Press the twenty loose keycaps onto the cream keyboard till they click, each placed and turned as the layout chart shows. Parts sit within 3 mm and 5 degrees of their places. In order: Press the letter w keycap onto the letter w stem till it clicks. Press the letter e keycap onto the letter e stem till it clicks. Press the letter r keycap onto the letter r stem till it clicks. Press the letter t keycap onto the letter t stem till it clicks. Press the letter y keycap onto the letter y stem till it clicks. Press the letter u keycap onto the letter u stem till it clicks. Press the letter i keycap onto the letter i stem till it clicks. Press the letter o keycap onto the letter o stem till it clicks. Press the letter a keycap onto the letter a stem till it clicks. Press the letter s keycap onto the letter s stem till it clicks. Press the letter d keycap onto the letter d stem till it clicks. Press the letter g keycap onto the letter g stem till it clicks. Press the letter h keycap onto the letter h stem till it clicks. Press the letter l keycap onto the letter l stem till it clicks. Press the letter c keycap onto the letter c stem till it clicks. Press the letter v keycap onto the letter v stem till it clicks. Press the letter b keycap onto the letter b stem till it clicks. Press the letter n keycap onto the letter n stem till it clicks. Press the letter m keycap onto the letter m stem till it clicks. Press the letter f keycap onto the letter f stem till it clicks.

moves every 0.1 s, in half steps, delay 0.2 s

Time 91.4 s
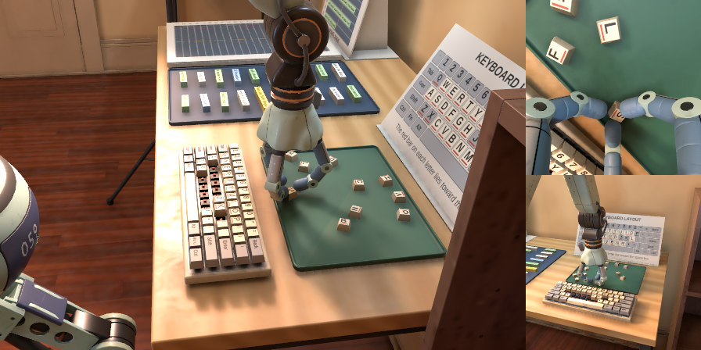C533 R510618419499600499556500417016t500484632i514508633m486508633e460484411

hold
hold
hold
hold
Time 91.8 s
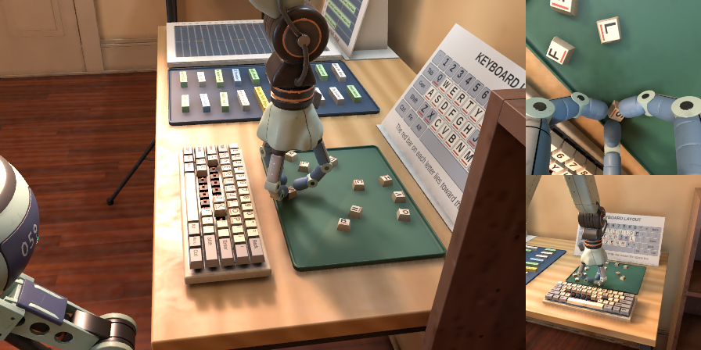C533 R510618419499600499556500417015t500485631i515506632m486507633e460484411

R500494500
R498486501
R490468503500490500500
R477452506501476502500
R451450516501450502500
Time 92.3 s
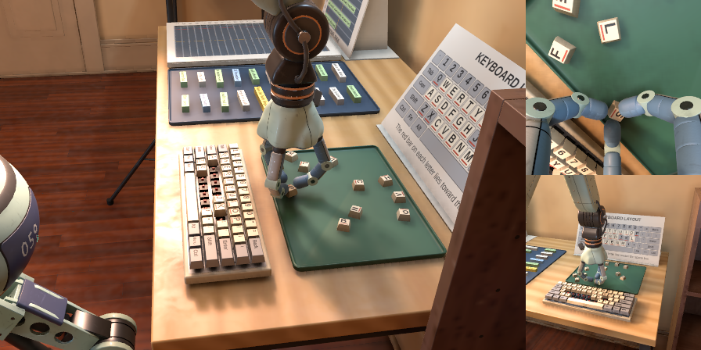C533 R510617419499600499556500417015t500485631i515506632m486507633e459483411

R428460522500426500500
R417478525500414500500
R416494526500412500500
R416508526500414500500
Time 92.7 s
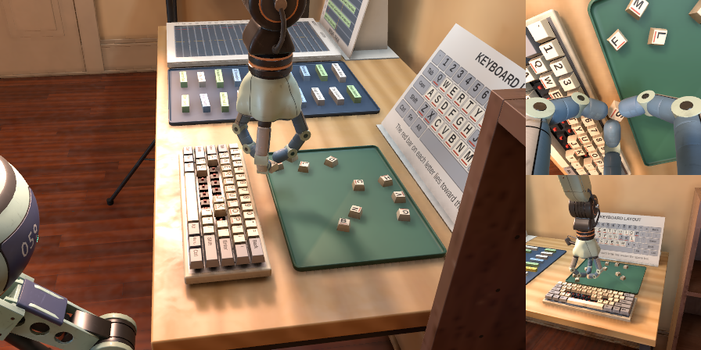C533 R500607422499600500581500442015t500485631i515506632m486507633e448475411

R423516522501422502500
R448520515500448503500
R478522507500476503500
R494520502500492500500
